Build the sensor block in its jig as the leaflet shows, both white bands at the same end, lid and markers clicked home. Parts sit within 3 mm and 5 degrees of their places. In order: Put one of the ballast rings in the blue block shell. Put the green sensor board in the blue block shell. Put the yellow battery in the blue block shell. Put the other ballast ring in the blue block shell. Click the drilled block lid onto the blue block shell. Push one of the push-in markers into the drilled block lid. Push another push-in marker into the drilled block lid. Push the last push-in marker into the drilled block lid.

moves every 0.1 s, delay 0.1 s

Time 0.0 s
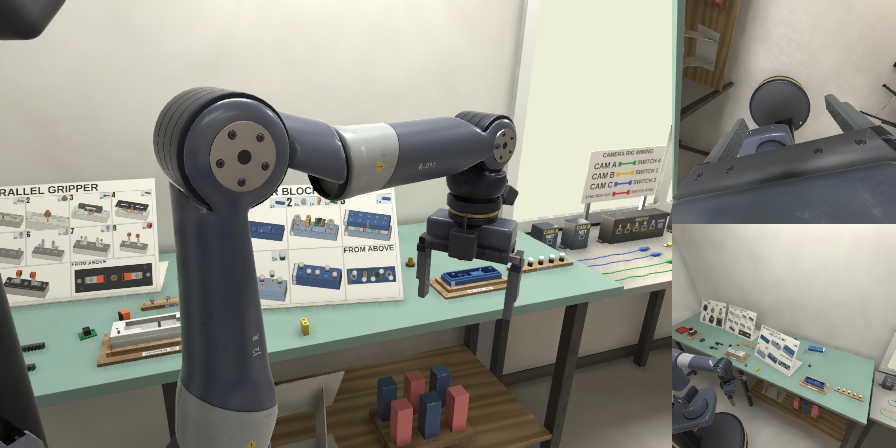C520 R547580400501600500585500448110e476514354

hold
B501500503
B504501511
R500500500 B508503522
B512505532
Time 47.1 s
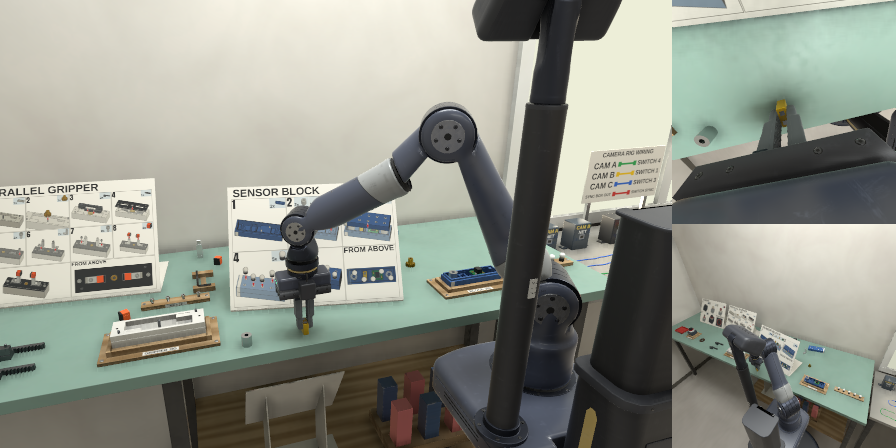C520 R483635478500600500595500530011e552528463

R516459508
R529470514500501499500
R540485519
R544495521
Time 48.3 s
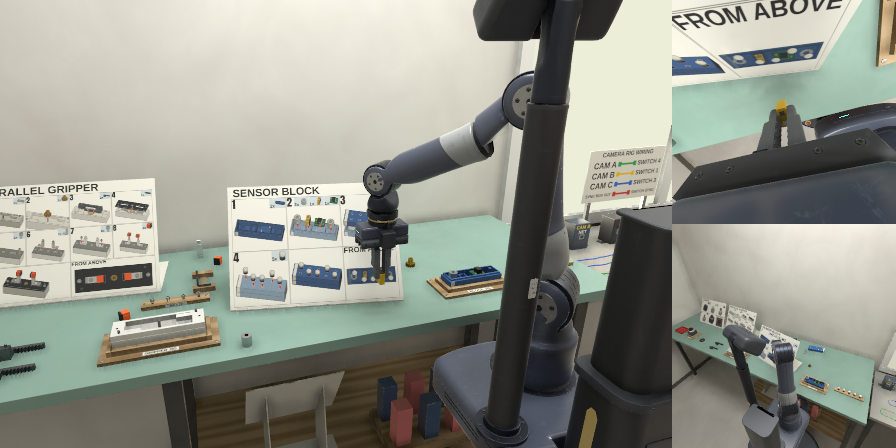C520 R529618501499600500596501528011e588515461

R546499522
R545499522
R545500523
R546500523
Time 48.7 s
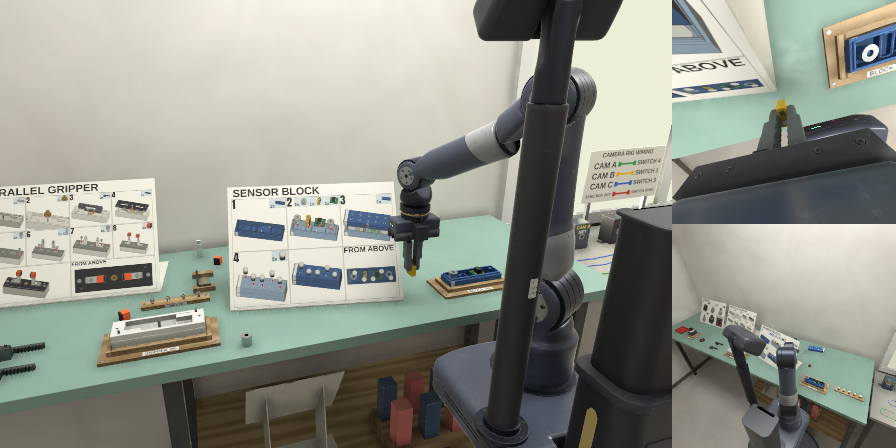C520 R549618512499600500596501528011e596514458

R545499522
R546500522500501499500
R545500523
R544502523
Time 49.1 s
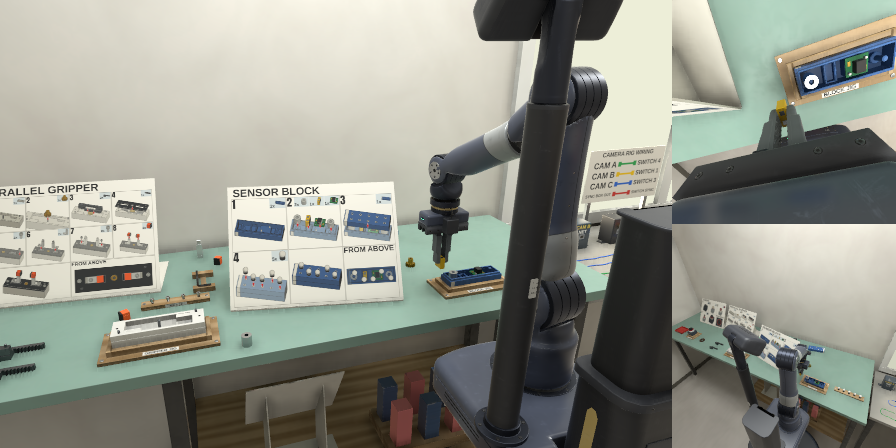C520 R568618522499600500596501528011e598514457

R540505521
R528511514
R514516507
R504512503
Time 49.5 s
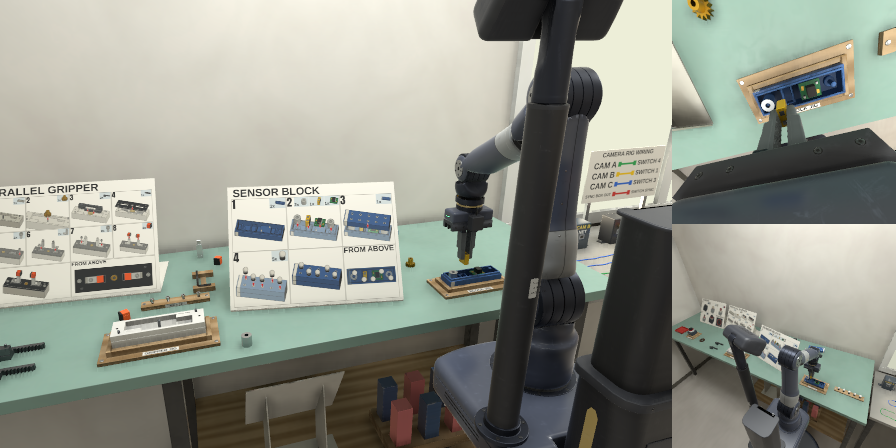C520 R584620530500600500596500528011e598514462

hold
hold
R501500500
hold
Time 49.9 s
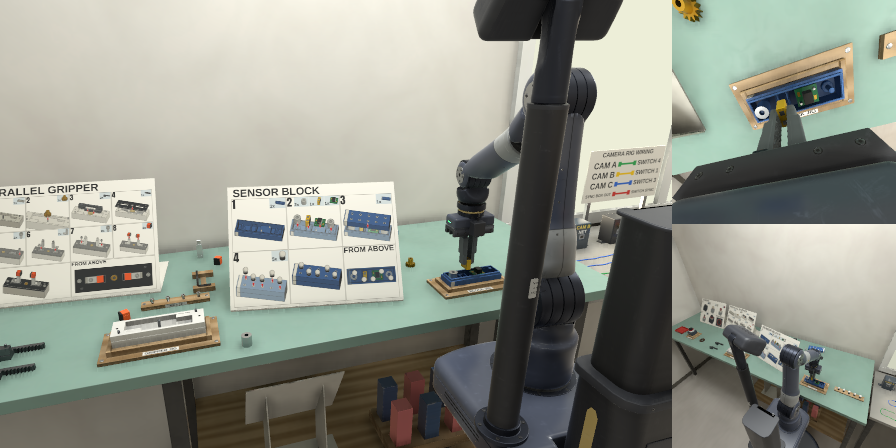C520 R585624531501600500596499528011e598514464

R500502500
R499504500500499501500
R500505500
R501505500
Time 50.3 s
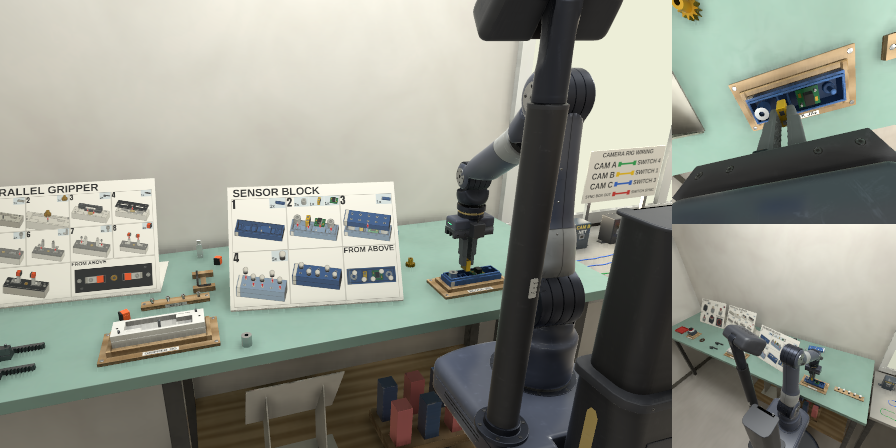C520 R585625531500600500596500529011e598514465

R501505499
R500505500
R500505500
R500504500
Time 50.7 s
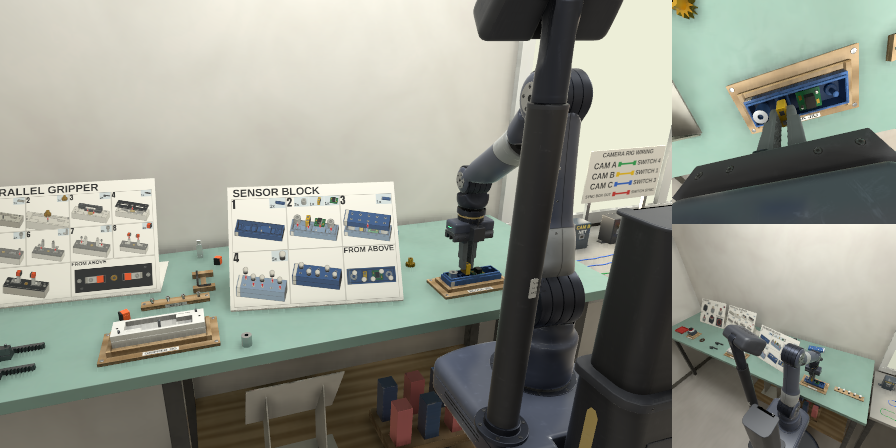C520 R585627531500600500596500528011e598515467

R500504500
R501504500
R501505500
R500505499
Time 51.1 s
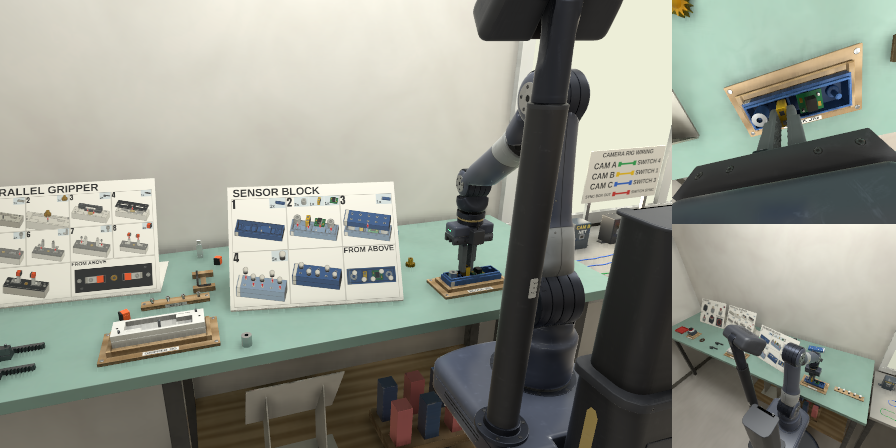C520 R585629531500600500596500528011e597515468

R500504499
R500505500
R501505500
R501504500
